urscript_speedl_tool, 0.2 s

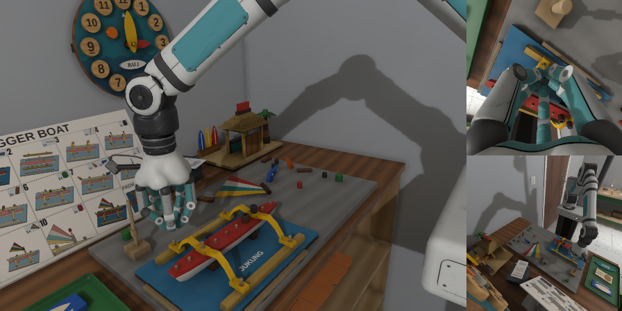R -143 326 533, 0 100 0, 86 0 50, 10, tips 0 -12 146, 12 -4 147, 8 10 146, -8 11 146, -12 -4 146. Base. Camera 432, -2 35 94, 100 6 0

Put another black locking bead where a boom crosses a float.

speedl(in_tool([0.000, 0.001, 0.044, 0.00, 0.00, 0.00]), a=5)
rq_move(255)
set_thumb([0.000, 0.000, 0.000])
set_index([0.000, 0.000, 0.000])
set_middle([0.000, 0.000, 0.000])
set_ring([0.000, 0.000, 0.000])
set_little([0.000, 0.000, 0.000])
set_base([0.000, 0.000, 0.00])
